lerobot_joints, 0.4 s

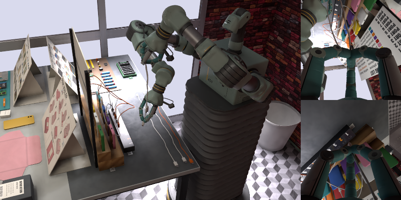R joints 112 23 -116 130 84 -79 124, 471 -57 167, 50 12 -86, 84 20 51, 0, tips 0 -6 147, 8 3 147, -9 4 147. L joints 125 16 -78 80 -104 108 77, 499 -25 503, 30 -36 -88, 78 63 1, 0, tips 0 7 134, 7 -4 134, -6 -3 134. Torso joints 371. Base. Camera 1034 944 1116, -41 -70 -59, -87 49 3
{"right_j1.pos": 111.6, "right_j2.pos": 23.4, "right_j3.pos": -116.5, "right_j4.pos": 129.9, "right_j5.pos": 83.6, "right_j6.pos": -79.3, "right_j7.pos": 123.9, "right_grip.pos": 0, "right_thumb_x.pos": 0.0, "right_thumb_y.pos": -5.5, "right_thumb_z.pos": 146.6, "right_index_x.pos": 7.7, "right_index_y.pos": 3.3, "right_index_z.pos": 147.2, "right_middle_x.pos": -8.6, "right_middle_y.pos": 3.8, "right_middle_z.pos": 147.1, "left_j1.pos": 124.6, "left_j2.pos": 16.3, "left_j3.pos": -78.0, "left_j4.pos": 80.3, "left_j5.pos": -104.0, "left_j6.pos": 107.8, "left_j7.pos": 76.6, "left_grip.pos": 0, "left_thumb_x.pos": 0.0, "left_thumb_y.pos": 6.7, "left_thumb_z.pos": 133.8, "left_index_x.pos": 7.1, "left_index_y.pos": -4.1, "left_index_z.pos": 133.6, "left_middle_x.pos": -6.1, "left_middle_y.pos": -3.1, "left_middle_z.pos": 133.6, "t1.pos": 371.3, "forward.pos": 0.0, "left.pos": 0.0, "turn_left.pos": 0.0}

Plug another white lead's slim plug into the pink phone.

{"right_j1.pos": 115.5, "right_j2.pos": 21.9, "right_j3.pos": -115.8, "right_j4.pos": 119.4, "right_j5.pos": 96.4, "right_j6.pos": -77.8, "right_j7.pos": 119.5, "right_grip.pos": 0, "right_thumb_x.pos": 0.0, "right_thumb_y.pos": 2.2, "right_thumb_z.pos": 142.7, "right_index_x.pos": -4.3, "right_index_y.pos": -2.8, "right_index_z.pos": 140.6, "right_middle_x.pos": 3.2, "right_middle_y.pos": -2.1, "right_middle_z.pos": 140.0, "left_j1.pos": 119.9, "left_j2.pos": 19.9, "left_j3.pos": -78.6, "left_j4.pos": 80.5, "left_j5.pos": -104.3, "left_j6.pos": 109.1, "left_j7.pos": 93.1, "left_grip.pos": 0, "left_thumb_x.pos": 0.0, "left_thumb_y.pos": -0.3, "left_thumb_z.pos": 128.8, "left_index_x.pos": -1.9, "left_index_y.pos": 0.9, "left_index_z.pos": 126.6, "left_middle_x.pos": 2.9, "left_middle_y.pos": 1.9, "left_middle_z.pos": 126.6, "t1.pos": 371.3, "forward.pos": 0.0, "left.pos": 0.1, "turn_left.pos": 0.0}
